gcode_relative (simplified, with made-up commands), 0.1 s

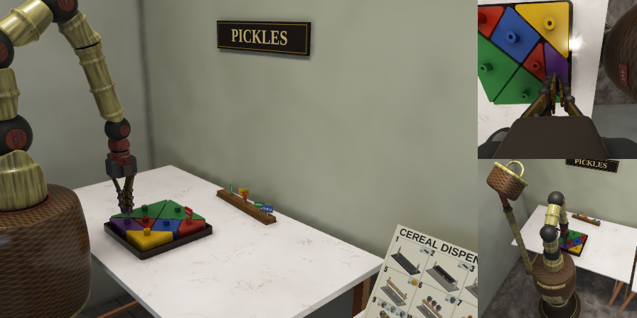R 371 -52 115, 0 0 -100, -96 28 0, 5. Base. Camera -617 -1189 757, 79 53 -31, 56 -83 -1

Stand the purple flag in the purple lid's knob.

G91 G1 X0.1 Y0.2 Z-1.1 A0.0 B0.0 C0.0 S0.0
